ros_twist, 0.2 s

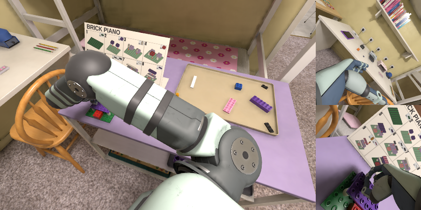R 600 -184 41, 0 0 -100, 40 -92 0, 0, tips 14 34 90, 19 41 91, 5 38 53, -9 36 47. L 502 261 256, 78 -62 9, -61 -73 31, 81, tips 13 10 103, 18 -89 104, 3 -89 105, -11 -90 102. Base. Head -47 53. Camera 105 -52 589, 40 -44 -80, -74 -68 0

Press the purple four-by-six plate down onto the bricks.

right_twist: {linear: {x: -0.002, y: 0.002, z: -0.055}, angular: {x: 0.00, y: 0.00, z: 0.00}}
right_gripper: {position: 0.000}
right_thumb: {thumb_x: -0.005, thumb_y: -0.023, thumb_z: 0.008}
right_index: {index_x: -0.004, index_y: 0.019, index_z: 0.008}
right_middle: {middle_x: 0.000, middle_y: 0.000, middle_z: 0.000}
right_ring: {ring_x: 0.005, ring_y: -0.005, ring_z: 0.005}
left_twist: {linear: {x: -0.002, y: -0.001, z: 0.002}, angular: {x: 0.00, y: 0.00, z: 0.00}}
left_gripper: {position: 0.081}
left_thumb: {thumb_x: 0.000, thumb_y: 0.000, thumb_z: 0.000}
left_index: {index_x: 0.000, index_y: 0.000, index_z: 0.000}
left_middle: {middle_x: 0.000, middle_y: 0.000, middle_z: 0.000}
left_ring: {ring_x: 0.000, ring_y: 0.000, ring_z: 0.000}
cmd_vel: {linear: {x: 0.000, y: 0.000}, angular: {z: 0.00}}
head: {pan: 0.00, tilt: 0.00}
